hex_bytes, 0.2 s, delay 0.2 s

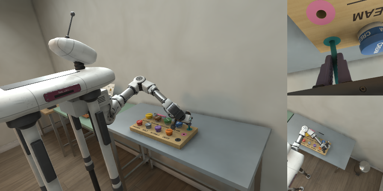R 215 568 995, 46 75 48, -72 0 69, 10. Base. Camera 649, -5 31 95, 99 16 0

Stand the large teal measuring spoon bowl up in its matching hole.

828802831800800800FF6800800800
